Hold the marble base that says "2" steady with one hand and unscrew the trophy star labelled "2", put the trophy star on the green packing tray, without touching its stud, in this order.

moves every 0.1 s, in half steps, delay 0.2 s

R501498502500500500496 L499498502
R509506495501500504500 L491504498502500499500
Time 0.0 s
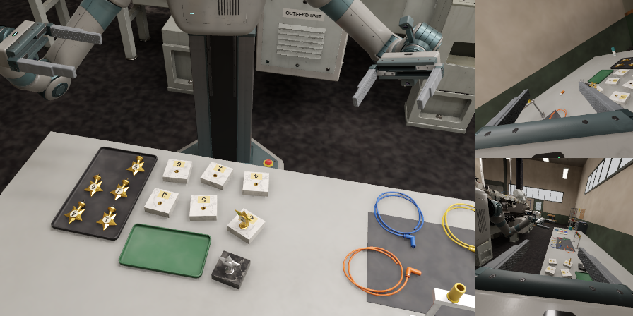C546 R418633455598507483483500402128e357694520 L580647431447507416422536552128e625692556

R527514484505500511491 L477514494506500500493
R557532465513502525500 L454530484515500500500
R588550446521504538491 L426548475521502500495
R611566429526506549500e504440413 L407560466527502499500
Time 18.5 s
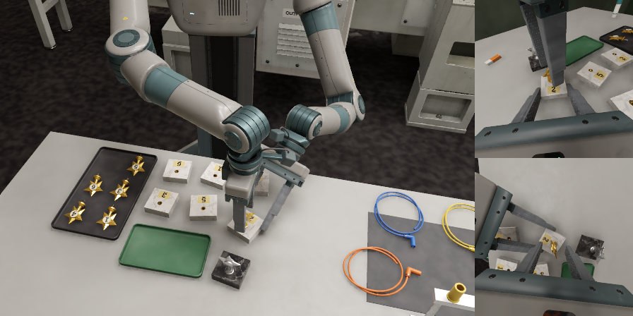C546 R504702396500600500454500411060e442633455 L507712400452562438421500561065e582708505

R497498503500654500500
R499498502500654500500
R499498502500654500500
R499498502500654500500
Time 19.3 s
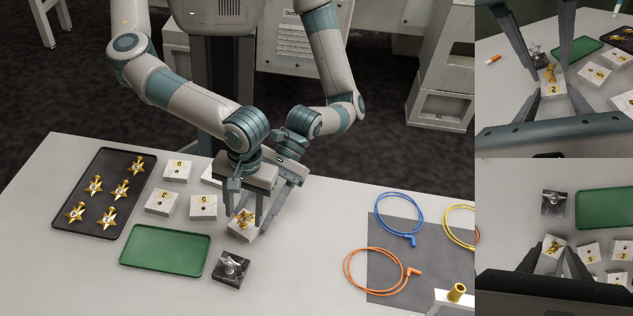C546 R504702395501600500419500558060e442635455 L507712400452562438421500561065e582708505

R497498503500530500460
R499498502500442500460
R499498502500382500481
R499498502500358500500
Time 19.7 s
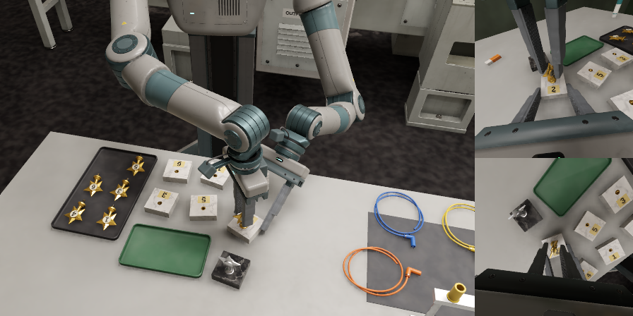C546 R504702395500600500462500592019e442635455 L507712400452562438421500561065e582708505

R497498503500348500500
R497498503498346501500
R499498502498346501500e507502502
R499498502500346500500
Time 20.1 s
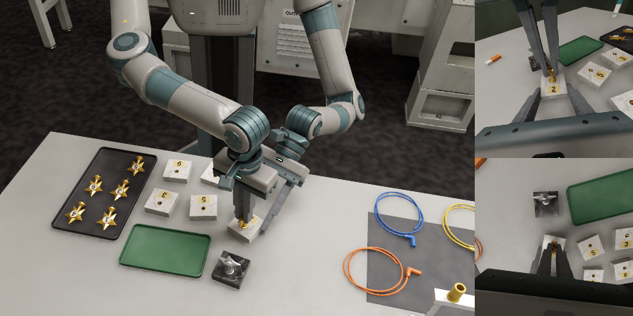C546 R504702396500600500407500536010e442633455 L507712400452562437421500561065e582708505

R499498502500346500500
R499498502500346500500
R499498502499346498500
R499498502499346498500
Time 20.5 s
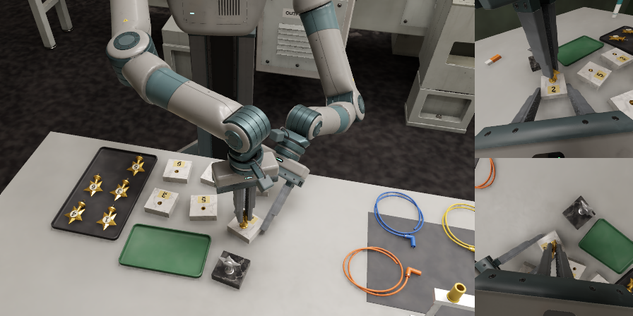C546 R504702395500600500412500453010e443633455 L507712400452562437421500561065e582708505

R499498502499346498500
R499498504500348500540
R499498504500406500540
R497496505500498500533
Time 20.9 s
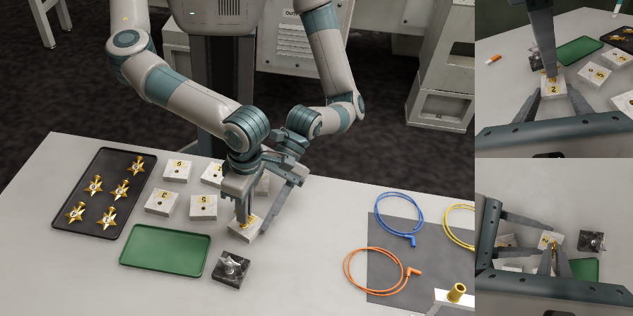C546 R504702395500600500477500403012e442632455 L507712400452562437420500561065e582708505

R497496503500582500500
R497496503500628500500
R497498503500646500500
R497498503500652500500
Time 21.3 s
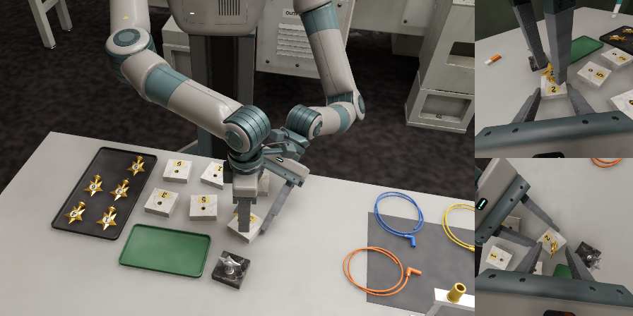C546 R504701396500600500480500402061e442632455 L507712400452562438421500561065e582708505

R497498503500654500500
R497498503500654500500
R499498502500654500500e509514504
R499498502500654500500
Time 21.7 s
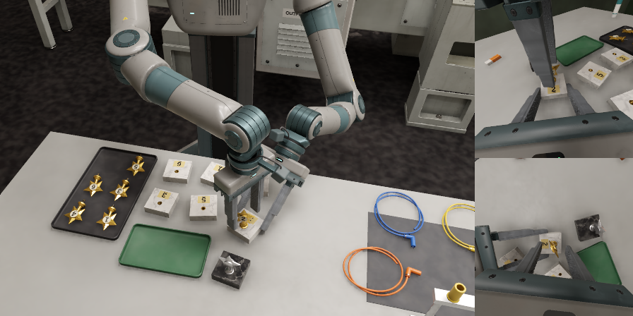C546 R504702396500600500414500449061e442632455 L507712400452562438421500561065e582708505

R499498504500654500500
R499496502500654500500
R497496503500654500500
R497498503500654500500
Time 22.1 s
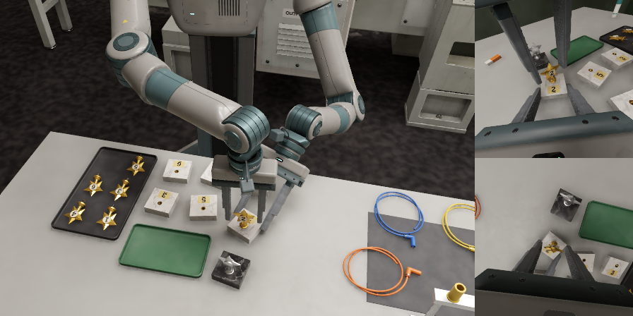C546 R504702395501600500405500532061e442634455 L507712400452562438421500561065e582709505

R497498503500648500500
R497498503500610500500
R499498504500564500500
hold
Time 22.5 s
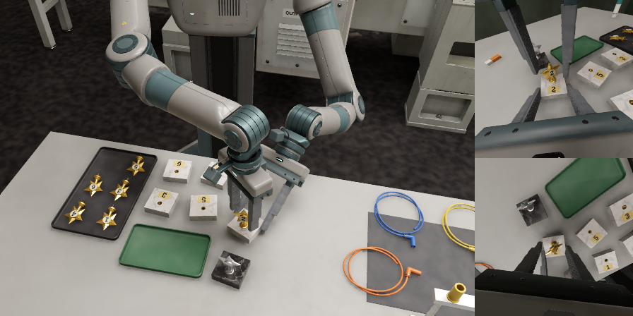C546 R504701395501600500452500588061e442635455 L507712400452562438421500561065e582709505

hold
hold
hold
R497498503500452500460
